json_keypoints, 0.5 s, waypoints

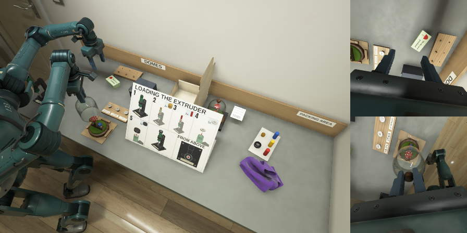R 355 146 252, -2 1 -100, 0 -100 -1, 20. L 387 434 201, 0 -1 -100, 57 82 0, 60. Base. Camera 658 -515 939, 9 59 -80, 99 -14 0
{"right": {"points": [356.7, 144.7, 372.0, 354.5, 166.0, 252.2, 354.5, 126.0, 251.8]}, "left": {"points": [386.7, 434.7, 321.0, 409.7, 466.8, 200.8, 364.1, 401.1, 201.1]}, "base": [0.0, 0.0, 0.000]}

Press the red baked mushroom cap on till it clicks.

{"right": {"points": [361.6, 146.4, 345.8, 359.6, 156.8, 225.9, 359.6, 136.8, 225.8]}, "left": {"points": [386.6, 434.3, 320.9, 409.6, 466.7, 200.8, 364.1, 400.8, 201.0]}, "base": [-0.1, 0.2, 0.000]}
